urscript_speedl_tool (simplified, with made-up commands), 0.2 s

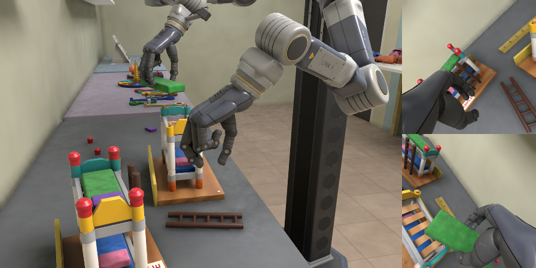R -110 160 959, 0 100 0, -81 0 -59, 51, tips 15 12 125, 24 78 125, 6 78 125, -10 42 56, -22 42 51. L 15 240 584, 0 100 0, 100 0 7, 25, tips 15 -27 124, 23 -67 126, 7 -67 125, -10 -40 66, -21 -39 59. Base. Camera 426, 0 32 95, 100 1 0

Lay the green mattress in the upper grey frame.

right: speedl(in_tool([0.152, 0.006, -0.040, 0.00, 0.00, 0.72]), a=5)
right: rq_move(161)
right: set_thumb([0.000, 0.000, 0.000])
right: set_index([0.000, 0.000, 0.000])
right: set_middle([0.000, 0.000, 0.000])
right: set_ring([0.000, 0.000, 0.000])
right: set_little([0.000, 0.000, 0.000])
left: speedl(in_tool([-0.001, 0.001, 0.000, 0.00, 0.00, 0.00]), a=5)
left: rq_move(188)
left: set_thumb([0.000, 0.000, 0.000])
left: set_index([0.000, 0.000, 0.000])
left: set_middle([0.000, 0.000, 0.000])
left: set_ring([0.000, 0.000, 0.000])
left: set_little([0.000, 0.000, 0.000])
set_base([0.000, 0.000, 0.00])
